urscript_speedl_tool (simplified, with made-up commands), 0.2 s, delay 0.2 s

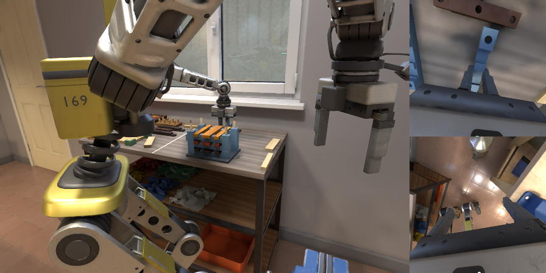R 235 171 389, 0 100 0, 21 0 -98, 110. L 80 362 1118, 0 100 0, 89 0 -45, 21. Base. Camera 402, -1 33 94, 100 4 0

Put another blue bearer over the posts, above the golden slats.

right: speedl(in_tool([0.000, 0.000, 0.000, 0.00, 0.00, 0.00]), a=5)
right: rq_move(0)
left: speedl(in_tool([-0.041, 0.012, -0.229, 0.00, 0.00, 0.47]), a=5)
left: rq_move(254)
set_base([0.000, 0.000, 0.00])
